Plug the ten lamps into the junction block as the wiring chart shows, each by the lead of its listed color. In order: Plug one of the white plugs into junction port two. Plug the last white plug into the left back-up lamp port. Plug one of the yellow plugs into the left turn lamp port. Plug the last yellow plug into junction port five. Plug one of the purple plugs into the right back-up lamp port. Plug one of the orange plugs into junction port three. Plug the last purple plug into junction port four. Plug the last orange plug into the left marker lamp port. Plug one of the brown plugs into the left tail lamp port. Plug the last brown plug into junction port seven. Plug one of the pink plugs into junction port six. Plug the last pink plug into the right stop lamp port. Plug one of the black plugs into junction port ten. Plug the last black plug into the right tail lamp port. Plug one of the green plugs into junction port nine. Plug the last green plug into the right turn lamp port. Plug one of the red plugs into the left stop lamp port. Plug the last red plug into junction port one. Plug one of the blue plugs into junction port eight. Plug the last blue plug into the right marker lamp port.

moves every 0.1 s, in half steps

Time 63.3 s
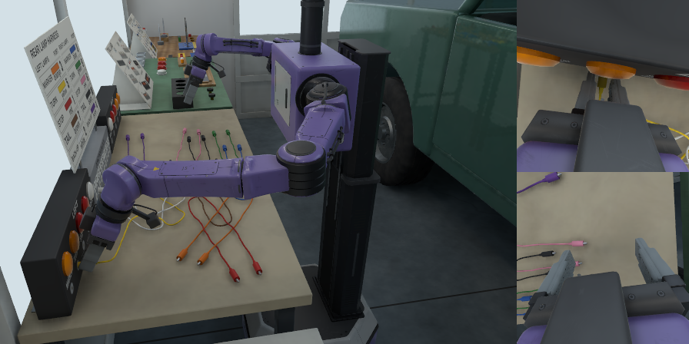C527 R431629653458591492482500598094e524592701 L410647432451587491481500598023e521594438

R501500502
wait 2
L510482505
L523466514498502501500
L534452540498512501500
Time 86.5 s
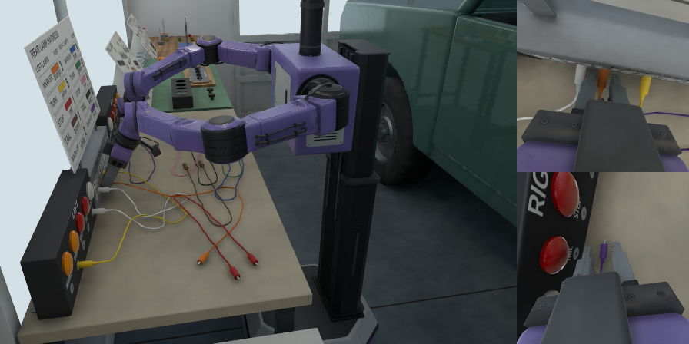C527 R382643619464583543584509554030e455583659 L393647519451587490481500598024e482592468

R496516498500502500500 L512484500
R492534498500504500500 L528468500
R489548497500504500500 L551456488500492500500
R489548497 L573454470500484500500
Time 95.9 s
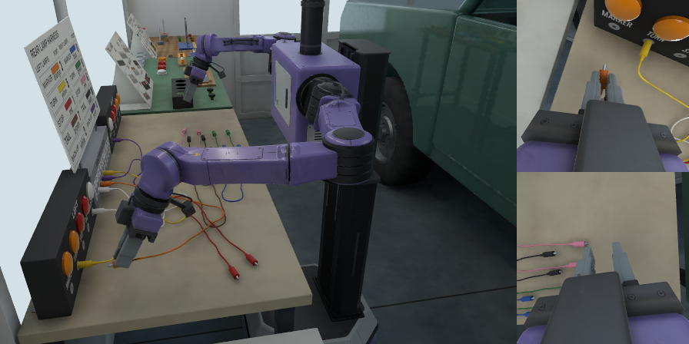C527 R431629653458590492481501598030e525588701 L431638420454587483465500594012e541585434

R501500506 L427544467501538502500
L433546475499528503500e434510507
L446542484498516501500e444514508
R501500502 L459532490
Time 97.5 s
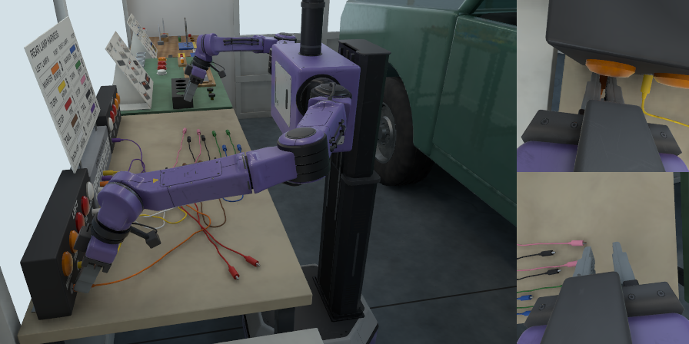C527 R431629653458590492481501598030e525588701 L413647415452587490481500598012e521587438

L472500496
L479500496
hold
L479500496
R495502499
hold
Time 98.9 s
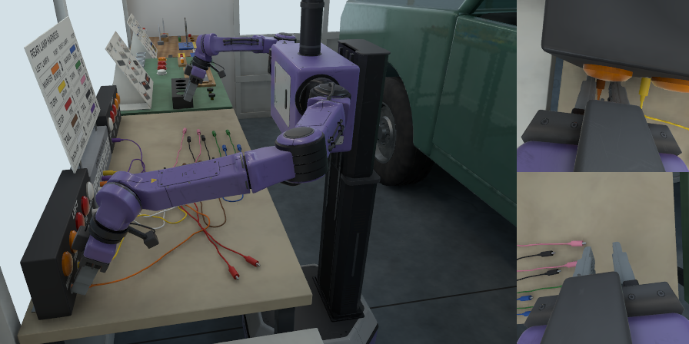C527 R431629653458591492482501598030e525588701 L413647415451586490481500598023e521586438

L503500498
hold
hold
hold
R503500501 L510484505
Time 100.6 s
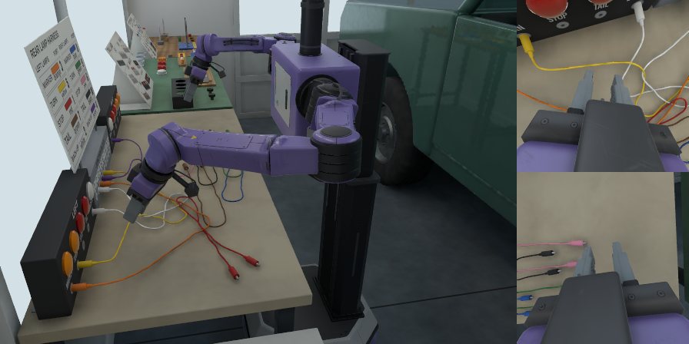C527 R431629653458591492482500598030e525588701 L428637466451586514529501596030e535585435

L521504646502542499500
L521506646500540500500
L522506645500540500500
L522506645500540500500
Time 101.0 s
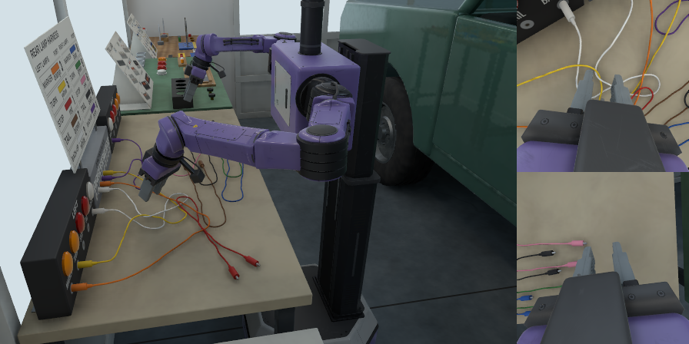C527 R431629653458591492481500598030e525588701 L432637491456587525550501586030e528584436

L521508644502540499500e435502516
L521510644502540499500e429502522
L522512645502542499500
L521512644500542500500
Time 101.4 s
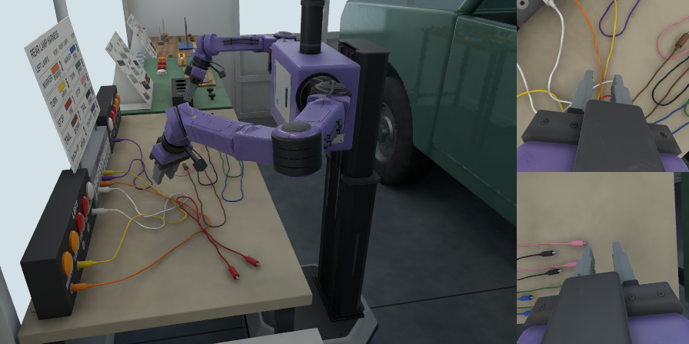C527 R431629653458591492481501598030e525587701 L435639515464587534569500572030e516584439

L521512644501540502500
L521512644501540502500e412506551
L522514641502540499500
L521512632502538499500
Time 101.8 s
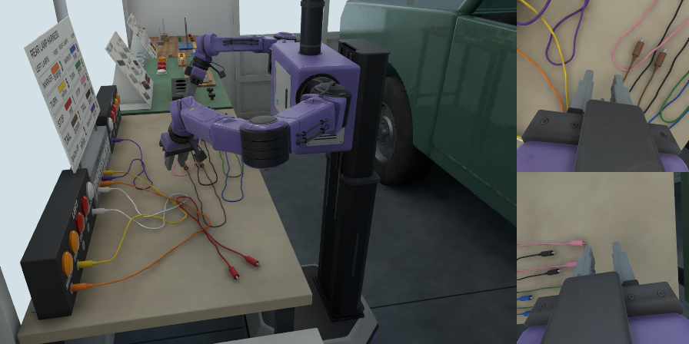C527 R431629653458591492482500598030e525588701 L439641539473587542584500554030e501584448

L518512620502534499500
L516510596501526502500e441508554
L512508570501520502500
L508504540
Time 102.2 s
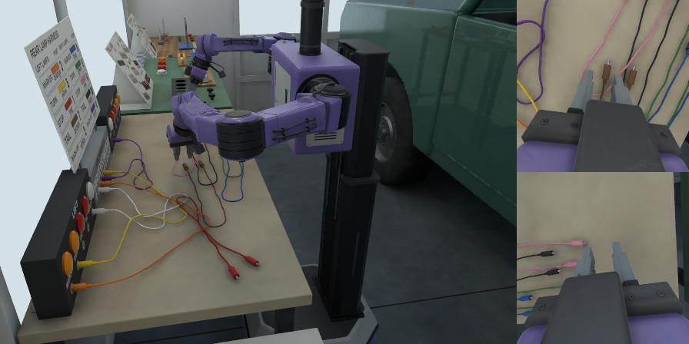C527 R431629653458591492482500598030e525588701 L441643557480587546592500539030e490585457

hold
hold
hold
L500516500500502500500
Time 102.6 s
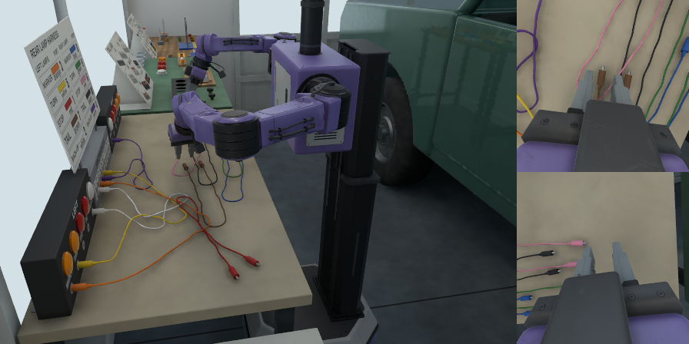C527 R431629653458591492481500598030e525588701 L442644559481586547593500537030e489585459

L498534501
L498548501
L500550500
L500540500e499528503
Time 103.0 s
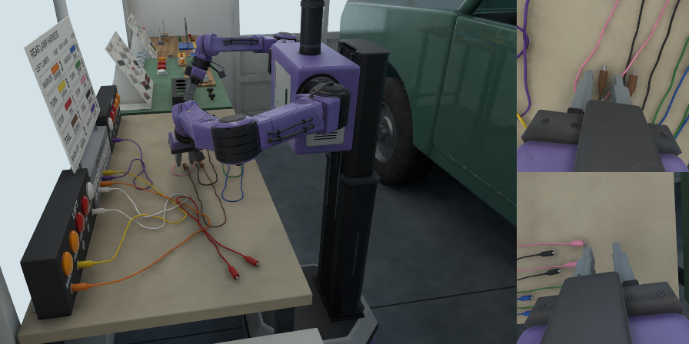C527 R431629653458591492482501598030e525588701 L442651559482586547593500536030e488588459

L502530499e499522503
L500516500
L500508500
hold
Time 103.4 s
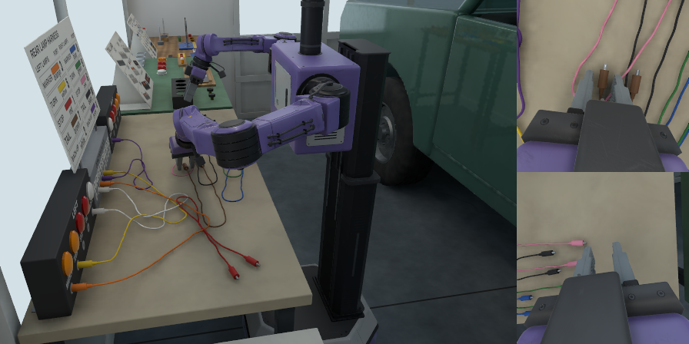C527 R431629653458591492482500598030e525588701 L442654559482586547593500536030e488591460

hold
L500502500500500500470
hold
hold
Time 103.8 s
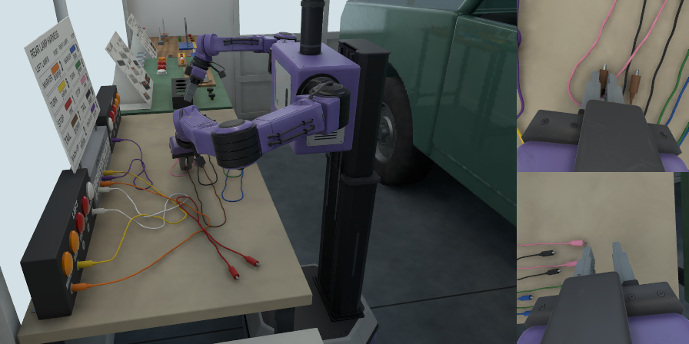C527 R431629653458591492481501598030e525588701 L442654559482586547593500536012e488591459

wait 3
L498496497
L496484493
L493468481500494500500
L488454465500484500500
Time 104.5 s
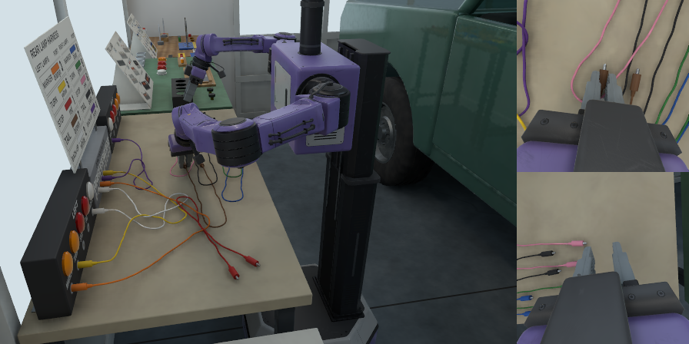C527 R431629653458591492481501598030e525588701 L441651558481586547593500537012e489589459

L484448442500470500500
L477446423500462500500e544468457
L473450409500456500500e554474451
R500500500 L471456401500454500500e556478454
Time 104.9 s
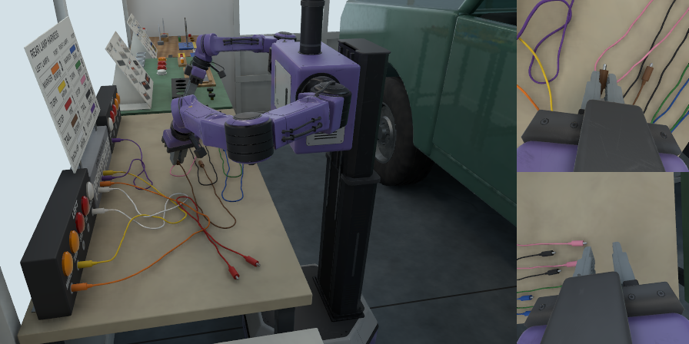C527 R431629653458591492481501598030e525587701 L437642545471586542582500557012e496584452

L469462395500452500500e557480459
L468466393499452498500e556484461
L469472390499454498500
L469476390500454500500
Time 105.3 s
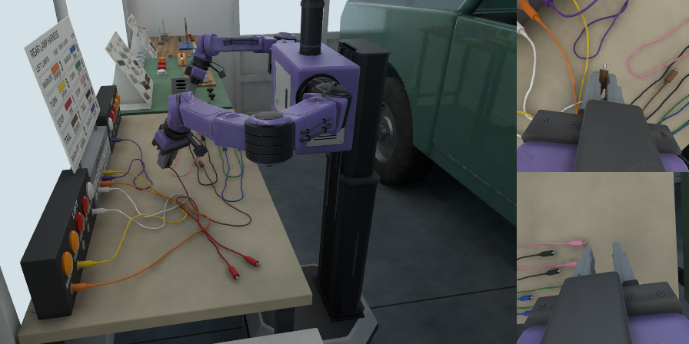C527 R431629653458591492481501598030e525588701 L432636527462586532564500577012e505581445

L471482389500454500500
L470486388500452500500
L470490388498452501500
L470494388497452499500e535504484
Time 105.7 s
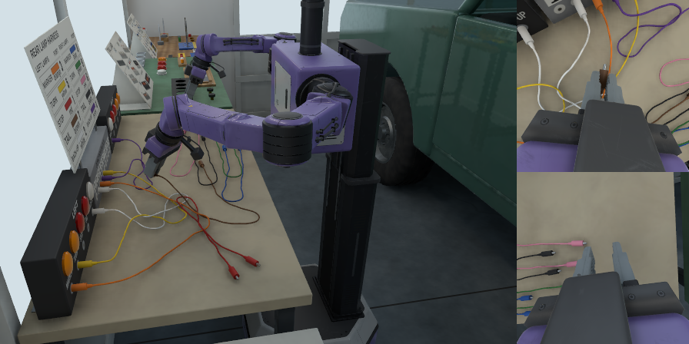C527 R431629653458591492481501598030e525588701 L427634508454586521541500591012e514580441

L470500388500452500500
L469504386500454500500
L467512387500454500500
L466518390498452501500
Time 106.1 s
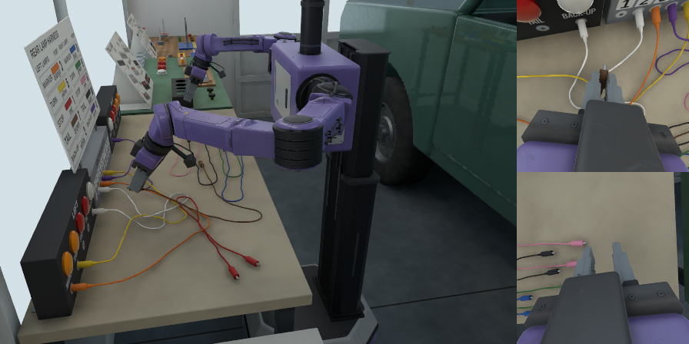C527 R431629653458591492481501598030e525587701 L422635489450586508514499599012e519581439

L464526393498452501500
L460534398498452501500
L455540410500458500500e481510507
L450546429500468500500e470514511
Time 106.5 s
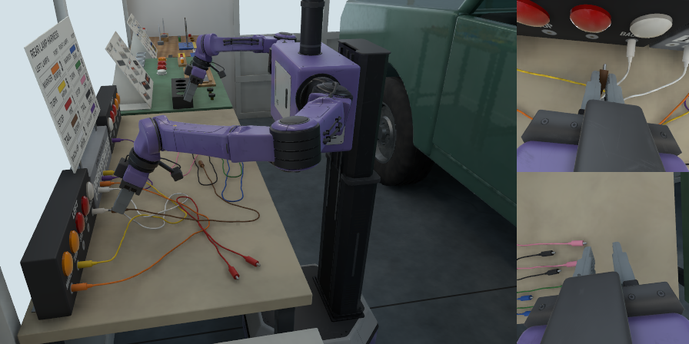C527 R431629653458591492482500598030e525588701 L415641472450586494488500599012e518581439

L452544452500478500500e466514513
L457536472e464512514
L468524486
hold
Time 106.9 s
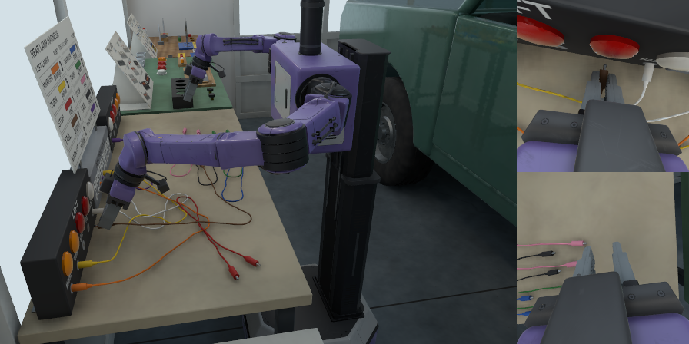C527 R431629653458591492482500598030e525588701 L408647467451587490481500598012e512583442

hold
hold
hold
L493500500
L485500498
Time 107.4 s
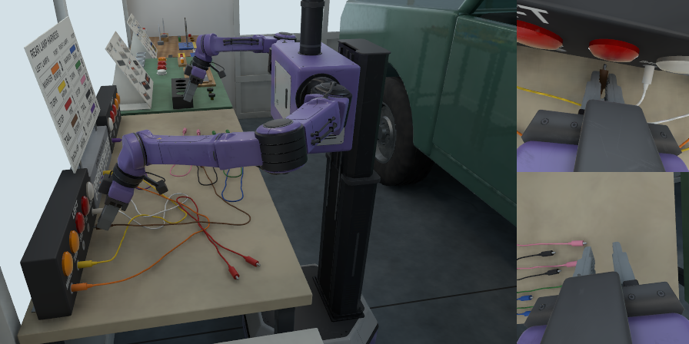C527 R431629653458591492481500598030e525588701 L407647467451586491481500598012e511584442

L476500496
L472500496
L469498495
L466498495
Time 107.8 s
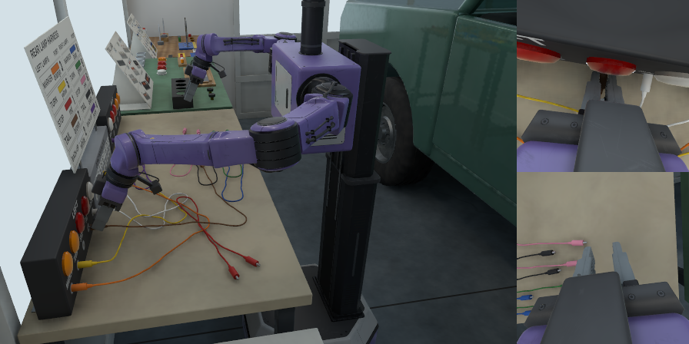C527 R431629653458590492481500598030e525588701 L404647467452587491481500598012e508583444

L468498494
hold
L476500496
R496502500
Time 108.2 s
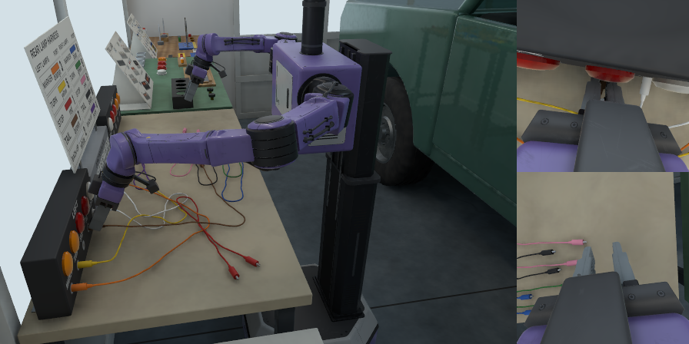C527 R432629653458590492481500598030e525588701 L403647466453588491481500598012e506583445

hold
hold
L490500499
L500500500
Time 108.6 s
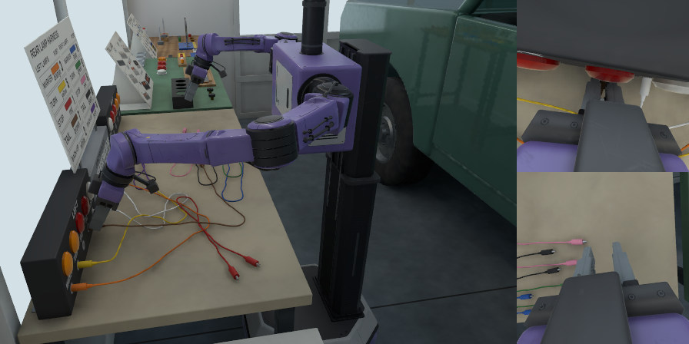C527 R432629653458590492481500598030e526588701 L403647466452587491481500598012e506583445

R492504498 L503500501
L503500501499500503511
hold
hold
